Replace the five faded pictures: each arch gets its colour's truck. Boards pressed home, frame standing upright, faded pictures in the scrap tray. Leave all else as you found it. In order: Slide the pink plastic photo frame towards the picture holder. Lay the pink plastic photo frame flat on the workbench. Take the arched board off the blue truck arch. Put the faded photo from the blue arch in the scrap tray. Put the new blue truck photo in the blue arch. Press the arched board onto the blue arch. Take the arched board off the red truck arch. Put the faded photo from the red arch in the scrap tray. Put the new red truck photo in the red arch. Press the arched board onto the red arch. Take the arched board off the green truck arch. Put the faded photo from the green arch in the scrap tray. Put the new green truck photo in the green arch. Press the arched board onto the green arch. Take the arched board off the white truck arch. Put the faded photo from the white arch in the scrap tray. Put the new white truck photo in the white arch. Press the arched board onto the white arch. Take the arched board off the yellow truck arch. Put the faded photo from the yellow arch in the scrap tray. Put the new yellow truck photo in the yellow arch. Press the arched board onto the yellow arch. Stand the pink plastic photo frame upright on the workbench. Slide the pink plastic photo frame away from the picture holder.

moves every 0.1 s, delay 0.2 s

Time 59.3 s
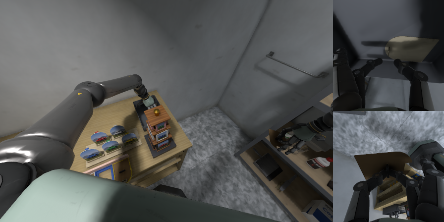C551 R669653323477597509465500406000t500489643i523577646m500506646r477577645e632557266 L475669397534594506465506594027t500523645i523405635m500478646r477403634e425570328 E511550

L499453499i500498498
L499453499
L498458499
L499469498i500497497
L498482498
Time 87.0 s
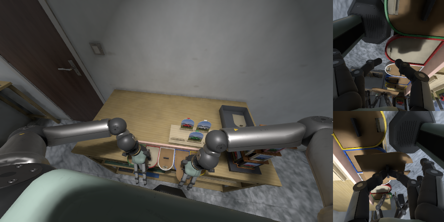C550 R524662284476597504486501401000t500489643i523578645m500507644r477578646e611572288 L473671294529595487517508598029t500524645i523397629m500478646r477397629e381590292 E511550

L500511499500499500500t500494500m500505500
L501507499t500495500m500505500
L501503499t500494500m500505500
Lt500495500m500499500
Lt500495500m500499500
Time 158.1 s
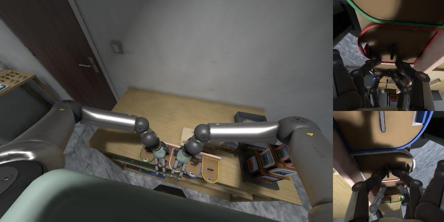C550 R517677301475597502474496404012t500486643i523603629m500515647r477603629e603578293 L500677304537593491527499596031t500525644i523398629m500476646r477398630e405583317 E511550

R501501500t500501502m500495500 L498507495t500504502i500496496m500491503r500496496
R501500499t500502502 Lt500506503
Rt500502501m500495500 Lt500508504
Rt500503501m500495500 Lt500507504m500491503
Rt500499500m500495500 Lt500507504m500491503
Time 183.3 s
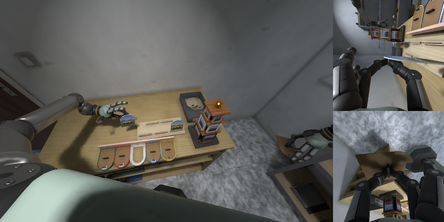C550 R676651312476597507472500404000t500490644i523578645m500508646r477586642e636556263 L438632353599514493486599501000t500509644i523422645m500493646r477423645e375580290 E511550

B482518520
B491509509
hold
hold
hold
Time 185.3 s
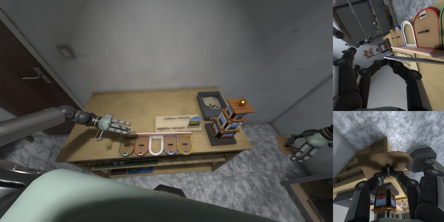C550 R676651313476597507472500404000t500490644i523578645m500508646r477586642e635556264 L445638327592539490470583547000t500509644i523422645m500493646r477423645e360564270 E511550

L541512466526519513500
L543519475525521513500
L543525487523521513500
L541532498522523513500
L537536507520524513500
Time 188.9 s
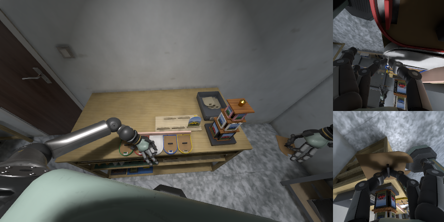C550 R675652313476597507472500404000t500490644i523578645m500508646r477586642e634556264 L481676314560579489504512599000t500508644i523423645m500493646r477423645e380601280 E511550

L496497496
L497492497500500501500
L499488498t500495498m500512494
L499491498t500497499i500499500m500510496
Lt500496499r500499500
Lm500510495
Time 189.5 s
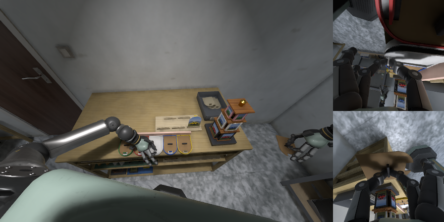C550 R675652313476597507472500404000t500490644i523578645m500508646r477586642e635556263 L481674313559580488503512599000t500509644i523423645m500493646r477423645e379599279 E511550

Lt500495498
L500499499m500510495r500501500
L500495499
L500492499501499499500t500494498i500501500m500511495
L500498500
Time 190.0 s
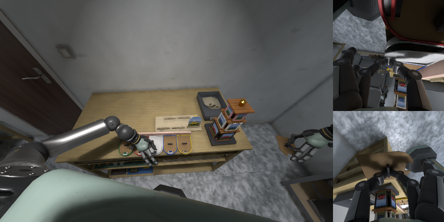C550 R675652313476597507472500404000t500490644i523578645m500508646r477586642e635556263 L481673313559580488503512599000t500510645i523422645m500493646r477422645e379599280 E511550

L500506500500499500500
L501507503t500494497
L501504506498500500500m500512494
L502503505
L501504503498500500500t500494497m500513493
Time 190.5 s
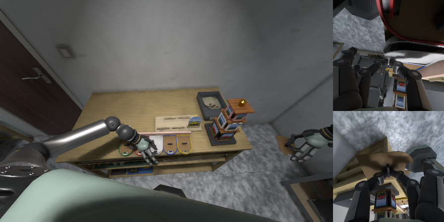C550 R675652313476597507472500404000t500490644i523578645m500508646r477586642e635556263 L482673314559580489502512599000t500509645i523423645m500493646r477423645e379600280 E511550

L501504501
L501504500
L499505499t500494498
L498507498
L497505496501500500500
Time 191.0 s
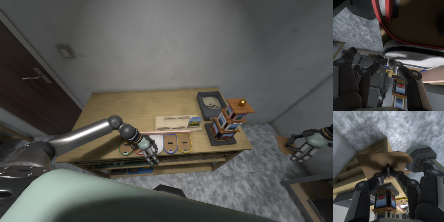C550 R675652313476597507472500404000t500490644i523578645m500508646r477586642e635556263 L482676315559579487502514599000t500509644i523423645m500493646r477423645e382601281 E511550

L497503495
L497502495501500500500
hold
hold
hold
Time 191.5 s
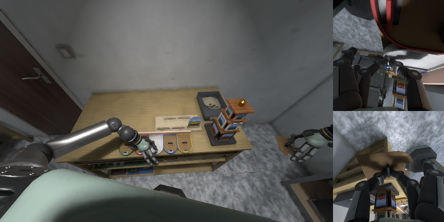C550 R675652313476597507472500404000t500490644i523578645m500508646r477586642e634556263 L482677314560579489502512599000t500509644i523423645m500494646r477423645e381601280 E511550

R483501494 L498501497t500497499m500506498
R466502490 L498500497t500501500m500501500
R453500487500498500500t500516492m500475486 Lm500499500
R443501487499497501500t500515493i500499500m500476487 Lt500501500
R437502489499496501500t500514493m500478488 Lm500498500
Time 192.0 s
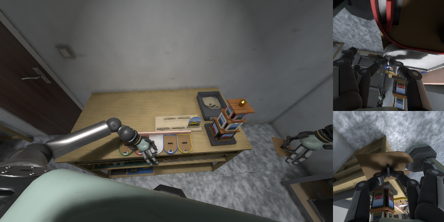C550 R666653310476597507472500404000t500490644i523578645m500508646r477586642e639554253 L481677314560579489502513599000t500510645i523423645m500493646r477423645e380601279 E511550

R437503490499496501500t500517491m500473484 Lt500501500i500498499m500497500r500498499
R438503491499496501500t500520489i500501500m500469481 Lt500505500i500495498m500493501r500495498
R437503492498497501500i500501500m500470481 Lt500511500i500486493m500487501r500486493
R437502493498497501500t500516492i500499501m500474485 Lt500516500i500485492m500482501r500485492
R438502494499496501500t500513493m500478488 L499499499t500518500i500487492m500479501r500487492
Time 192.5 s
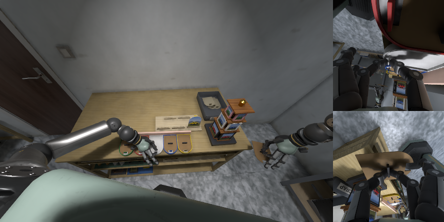C550 R634655305475597504478498402000t500491644i523578645m500508646r477586642e644553236 L482677314560579488502513599003t500512644i523420644m500491645r477420644e380601280 E511550

R438502495499496501500i500499500 L499492498t500516500i500488491m500479502r500488491
R440502495499497501500t500515492m500475486 L496484501501499501500t500513500i500490492m500493501r500490493
R438502497499496501500t500515493m500476487 L482479505502499504500t500502501m500503501
R440502498499496501500t500514494m500478488e493502528 L465479508504499508500t500496501r500496497
R438502498499496501500i500501500 L451482511506498512500t500493501m500506500
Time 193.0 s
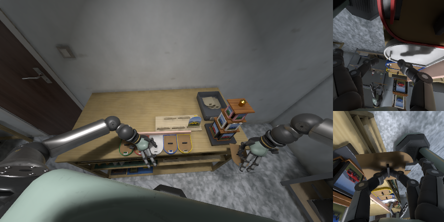C550 R601656303475597500484495401000t500490644i523576646m500508646r477586642e643556239 L480673314559580489501512599044t500531644i523400631m500470646r477400631e379600280 E511550

R438502499499497501500 L445487512507498515500i500499499
R440502500499497501500t500514493 L453491511506498512500
R440503501499496501500 L463493508504499508500
R439503503499496501500 L479496504502499504500
R440503503499497501500e468510547
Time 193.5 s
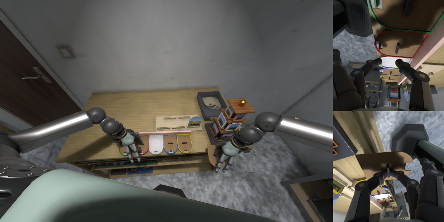C550 R567658303473596496491493401000t500490644i523577645m500508646r477586642e638559257 L455665320541591500497501600031t500525645i523398629m500477647r477398629e369584278 E511550

R441503504499497501500e464508546 L500500499500500501500
R441503504499497501500
R440503506499497501500
R439503508499496501500
R442504509499496500500
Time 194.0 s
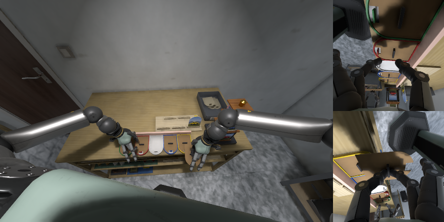C550 R534660305472596491497490401000t500490644i523577645m500508646r477586642e620565282 L452665321538593501496500600030t500525645i523398629m500477647r477398629e368581277 E511550

R441505510500497500500
R442505513500497501500t500515492m500475486e445507526
R442506516499497501500t500515493m500476487e443505522
R445508521500498501500t500515492m500475486e442506517
R449510524500498501500t500518490m500471482e442502513
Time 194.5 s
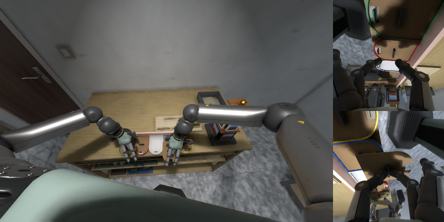C550 R501663311472595487504488401000t500490644i523577645m500508646r477586642e592570300 L452665321538593501496500600030t500525645i523398629m500477647r477398629e368580277 E511550

R464511527t500521488m500467478e452499508 L501499499
R479510528t500524486m500463474e464500504
R492506517t500527484m500460470
Rt500529481m500457465
Rt500527483m500459469
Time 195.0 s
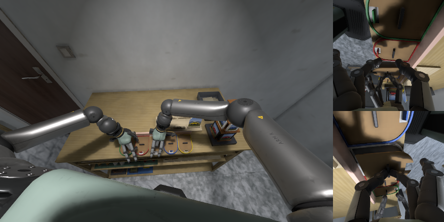C551 R481669325472595486507487401000t500491644i523577645m500508646r477586642e565572306 L452665321538592501496500600030t500525645i523398629m500477647r477398629e369581277 E511550

Rt500522488i500497501m500465477r500501499
Rt500516492i500496501m500473484r500499500
Rt500512494i500497501m500478488r500501500
R502500499i500500499r500503498
R503501500t500513494i500502499r500505497
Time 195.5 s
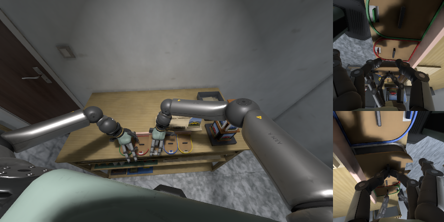C550 R481669325472595486507487401000t500491644i523574646m500508646r477583644e563572306 L452665321538592501496500600030t500525645i523398629m500477647r477398629e368581277 E511550

L502499498
Ri500502500r500500499
Ri500502500r500501499
hold
R501500499r500496502
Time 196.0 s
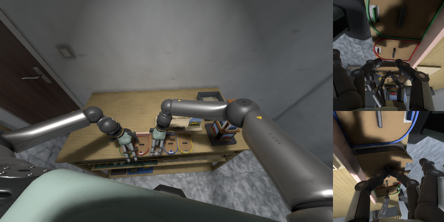C551 R482669326472595486507487401000t500490644i523577645m500508646r477586642e564572306 L453665321538593501496500600030t500525645i523398629m500477647r477398629e368581277 E511550

R501505501
R502510502500500501500
R501511501r500496502
R501509500
R502504501
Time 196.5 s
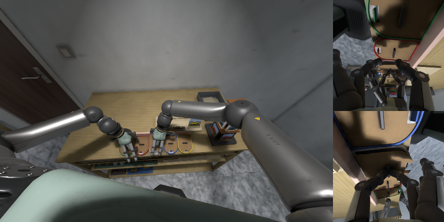C550 R482672326471595486507487401000t500490644i523578646m500508646r477583643e563573306 L453665321538592501496500600030t500525645i523398629m500477647r477398629e368581277 E511550

R503501502r500498501
R503500502501500500500
R503500501502500499500
R502501500503500497500
R500503499503500496500
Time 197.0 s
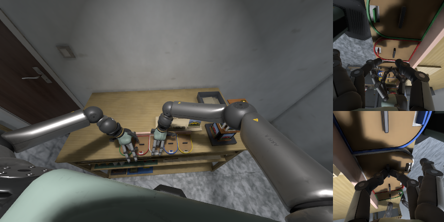C550 R483675328471595487507488401000t500490644i523578646m500508646r477580644e563575306 L453665321538592501496500600030t500525645i523398629m500477647r477398629e368581277 E511550

R499503498503500496500
R499503497503500497500
R499503497
R499505497t500516492m500474485r500499500
R500508497t500519490m500470481
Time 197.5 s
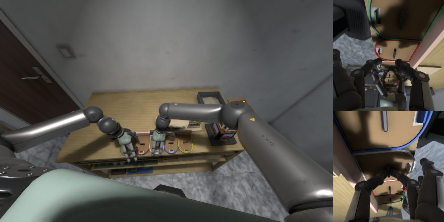C550 R483676328477597492506493400000t500491644i523578646m500508646r477580645e560574306 L453665321538592501496500600030t500525645i523398629m500477647r477398629e368581277 E511550

R500509497t500521488m500465477r500499500
Rt500524486m500461473r500499500
Rt500526483m500458468
R500508497t500528482m500456465
hold
R500506497t500519490m500468481
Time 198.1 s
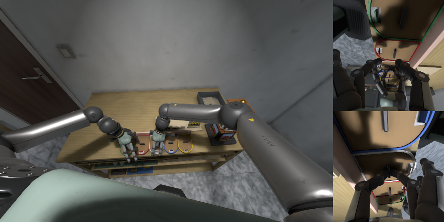C550 R482677328477597493506494400000t500492643i523578646m500509646r477578645e559575306 L452665321538592501496500600030t500525645i523398629m500477647r477398629e368581278 E511550

R500501496t500504498m500491497
R500498497t500499500m500500501
R500498497m500501500
Rt500500499
Rt500500499m500501499
R500496498t500498499m500503499 L505499499
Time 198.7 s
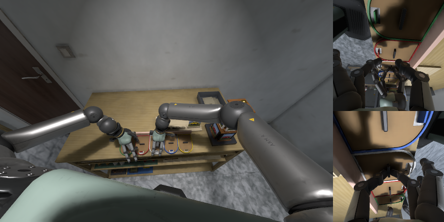C551 R482676327478597492506493400003t500490643i523578646m500510647r477578645e560574306 L453665321538592501496500600030t500525645i523398629m500477647r477398629e368581277 E511550

R500489498t500492500i500510495m500508500r500510495 L517500500
R505484499t500486501i500514492m500511500r500514492 L531501501
R519483500i500515491r500518490 L544501502
R534485500t500493501i500513491r500516490 L552501503
R546490500t500498501i500512491r500511492 L557501503e541528533
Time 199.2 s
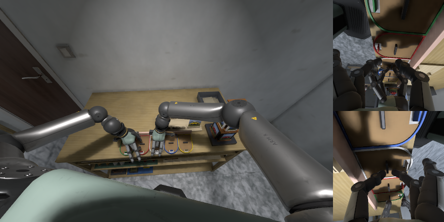C550 R483673327477597492506493400016t500483643i523584642m500516646r477585642e562572306 L460665321538592501496500600030t500525645i523398629m500477647r477398629e373586280 E511550

R552495500500500501500i500510493r500506495 L557500503e540514538
R552498500501501501500r500504496 L554500503e541506538
R553498500 L554501503500500501500e544504536
R553497499 L555501503e548505533
R551497500500500501500i500502498r500504496 L553500502e547501530
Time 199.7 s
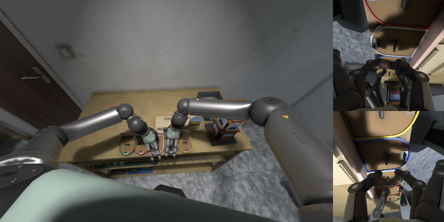C551 R506668328476597493506494400028t500476645i523602630m500522646r477600632e583568303 L488666323538593501496500600030t500525645i523398629m500477647r477398629e392598297 E511550

R542498499r500504496 L543500501e539501522
R531498499 L531500501
R515499499 L515500500
hold
R498499499
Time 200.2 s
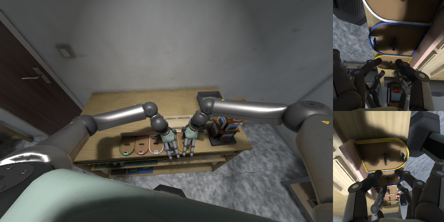C551 R529667328475597493505495400028t500476645i523601631m500522646r477599632e602564296 L512667325537593501496501600030t500525645i523398629m500477647r477398629e414599311 E511550

hold
hold
R501508500501501500500i500502498r500503497 L501507497
R501517502t500504500m500497500 L501515495
R501519502t500505500m500496500 L501517495
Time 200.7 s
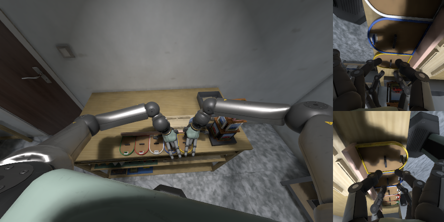C551 R531667328476597493505494400028t500476645i523601631m500522646r477599632e603564295 L514667325537593501496500600030t500525645i523398629m500477647r477398629e415600311 E511550

R500516501501500499500t500505500i500502498 L500516496
R500512500t500504500m500496500e493504503 L500514496
R500508499t500503499i500502498m500496499 L500511497
R500504499t500511496i500500499m500484494r500502499 L500508498
Rt500518492i500497502m500473487r500499501 L500507498
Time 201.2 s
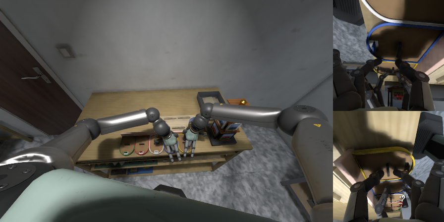C551 R531676329477597495505496400019t500481645i523600631m500518646r477599633e601569296 L514676323537593501496501600030t500525645i523398629m500477647r477398629e415603308 E511550

Rt500518492i500494504m500474487r500495504 L500507498
R501501500t500495503i500502498m500508504r500504497
Rt500492504i500506495m500510505
Rt500491504m500512505
Rt500493503i500509492m500504502 Lt500501501
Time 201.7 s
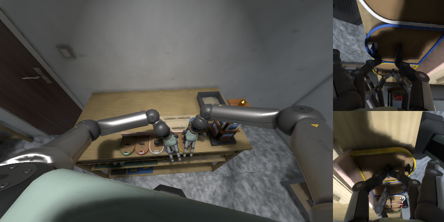C550 R531677330476597495505496400001t500489642i523592638m500508643r477597634e601569297 L514677324538593502496499600030t500524644i523398629m500477646r477398629e415604308 E511550

Rt500495502m500496500
R501501500 Lt500502501
Rm500495500
Rm500495500
Rm500495500
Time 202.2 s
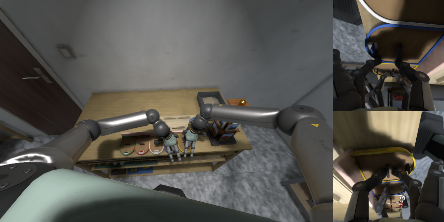C550 R531677330476597495505496400009t500487643i523598633m500513647r477603629e601569297 L514677324538593502496499600030t500524644i523398629m500477646r477398629e415604309 E511550

Rm500494500
Lm500500501
Rt500503499m500490496r500499501
R501502500500500500500t500516493i500502498m500472484r500495504 Lt500502502
Rt500527485i500499501m500460469r500494505 L500507498
Rt500529483i500496503m500457464r500494505
Rt500527484i500495504r500494505 Lt500503502
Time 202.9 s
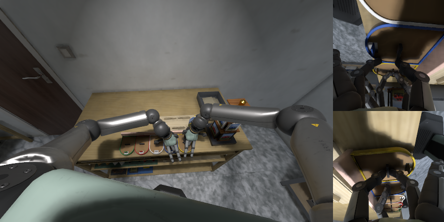C550 R531677330476597495505496400002t500488643i523598634m500507646r477602630e600569297 L514677324538593502496499600030t500524644i523398629m500477646r477398629e415604309 E511550

R501500500i500495504m500458465r500494505
Ri500495504r500493505
Rr500493505
R501499500 Lt500504501
Rr500496503
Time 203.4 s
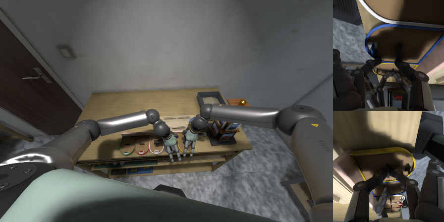C550 R531677330476597495505496400000t500490642i523591638m500506646r477593637e600569297 L514677324538593502496499600030t500524645i523398629m500477647r477398629e415604308 E511550

Rt500524486m500460469 Lm500501500
R501497500m500459468r500499500
R501496500t500526484m500458465r500501499
R501494500
R500491500 Lt500504502
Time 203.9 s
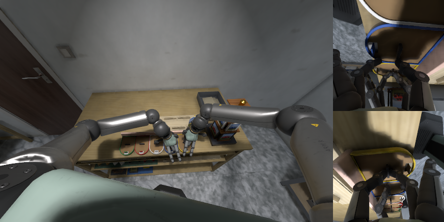C550 R531677330477597494505495400000t500489643i523587641m500506646r477587641e600569297 L514677324538593502496499600030t500524645i523398629m500477647r477398629e415604308 E511550

R500492499t500522488i500501500m500463473
R500492499t500516492i500499501m500470481r500502499
R500491500t500511496m500477488
R500490500t500510496m500478488r500503498
Rr500503498 Lm500500501
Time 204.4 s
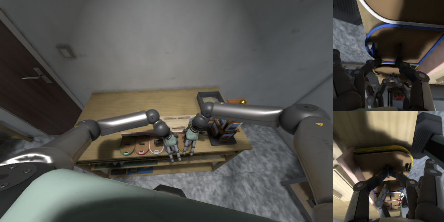C550 R531673330477597495505496400000t500490643i523587641m500506646r477584643e602567296 L514677324538593502496499600030t500524645i523398629m500477647r477398629e415604308 E511550

Ri500501499r500503498 Lt500505502
hold
hold
Ri500498501
R501498499 L500506498m500499500
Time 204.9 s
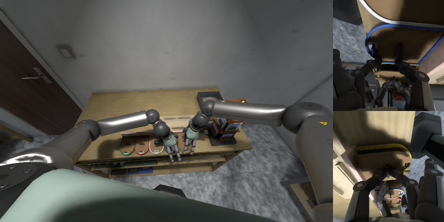C550 R531671330476597495505496400000t500489643i523586641m500506646r477585642e602566296 L514677324538593502496499600030t500525645i523398629m500478647r477398629e415604308 E511550

R507492494i500496502 L499496498
R516485487 L500486498
R527485477 L507484497499501501500t500501500
R536487468501500500500i500497501r500503498 L514489493498501501500t500497499
R541489464501500500500 L520492490497501502500
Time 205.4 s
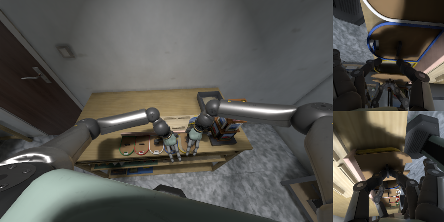C551 R536666325476597495505496400000t500489643i523583643m500506646r477586642e606564293 L514673323537593501496500600034t500528647i523398629m500477647r477398629e415603308 E511550

R541490465501500500500 L524492489497501503500t500497499e531493514
R540490466501500500500i500497501 L525492489496501503500t500498499e534486518
R539490465 L524492490496501503500e533484518
R539490465501500500500 L520493491497501503500e527484515
R539490466 L515494493e521485512
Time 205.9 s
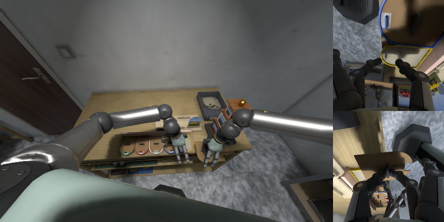C550 R557661307476597497504498400000t500489643i523579644m500506646r477586642e627559274 L526669318533594495498506600031t500525645i523398629m500477647r477398629e428600315 E511550

R538490466501500500500 L507496495e510491506
R536490467 L501499498
R532491471500501500500
R524493478
R513496488500500500500
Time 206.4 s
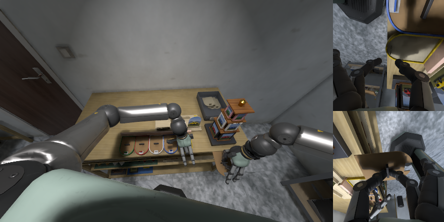C550 R579656290476597499504500400000t500489643i523578645m500506646r477586642e642555245 L531667316531595493498508600030t500524645i523398629m500477647r477398629e436594320 E511550

hold
hold
hold
R499499499
hold
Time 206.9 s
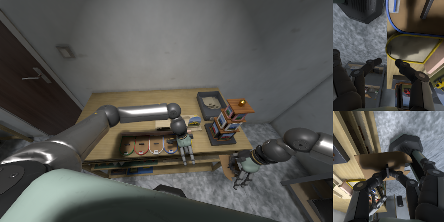C550 R584655285476597499504500400000t500489643i523578645m500506646r477586642e644554234 L531668316531595493498508600030t500524645i523398629m500477647r477398629e436594320 E511550

hold
R498499499 L498499499
hold
hold
hold
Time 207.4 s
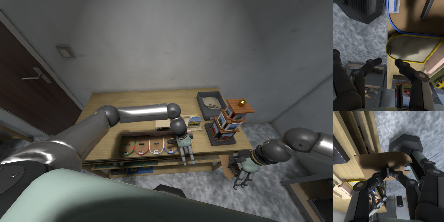C550 R584654285476597499504500400000t500489643i523578645m500506646r477586642e644554235 L531667316531595493498508600030t500524645i523398629m500477647r477398629e436594320 E511550

L499508499t500496500m500504500
L499516500t500495500m500506500
L499517500t500495500
L499514500t500495500m500506500
L499511500t500495500m500506500
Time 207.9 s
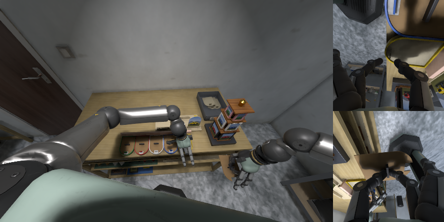C550 R584654285476597499504500400000t500489643i523578645m500506646r477586642e644554235 L531672316531595493498508600024t500521645i523398629m500480647r477398629e436596319 E511550

L499508499t500495500m500506500
L499504499t500495500m500506500
Lt500495500m500506500
L499501500500500500500t500495500
Lt500495500m500506500
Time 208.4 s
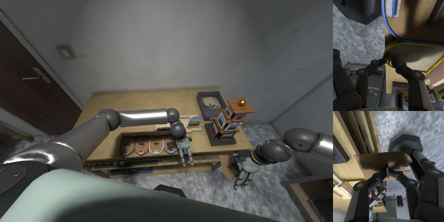C550 R584654285476597499504500400000t500489643i523578645m500506646r477587642e644554235 L531676317531595493499508600010t500515645i523398629m500487647r477398629e436598318 E511550

Lt500495500m500506500
Lt500495500m500505500
Lt500497499m500506498
Lt500490495i500503503m500517491r500502502
L499496499t500483490i500505504m500528482r500505505
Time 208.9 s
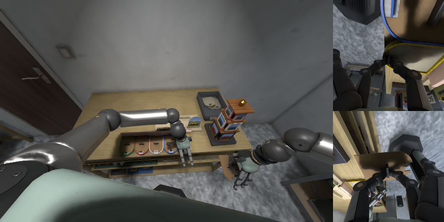C550 R584654285476597499504500400000t500489643i523578645m500506646r477587642e644554235 L531677317531595493498508600000t500510645i523398629m500493648r477398629e436598318 E511550

L499491499t500480489i500506505m500530480r500508506
L499486500t500480489i500506505m500530481r500507506
L499485500i500506505r500506505
L499484499i500507505r500507505
L499484499i500507504e501488507
